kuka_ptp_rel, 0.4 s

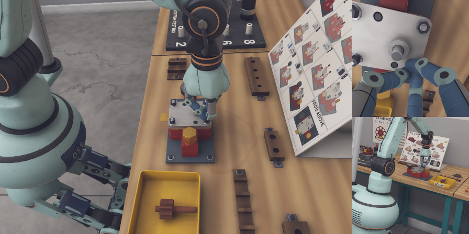R joints 3 11 106 2 51 7, 432 -20 903, 0 1 -100, 98 -19 0, 0, tips 0 -3 144, 11 -6 146, 7 5 142. Torso joints 162. Base. Camera 467 -460 1359, -16 67 -72, 98 17 -7

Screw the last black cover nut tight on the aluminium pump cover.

PTP_REL {A1 -0.04, A2 -0.09, A3 0.08, A4 -0.11, A5 -0.02, A6 51.21}
GRIP(0.7)
SET_index({index_x -1.1, index_y -0.3, index_z -0.7})
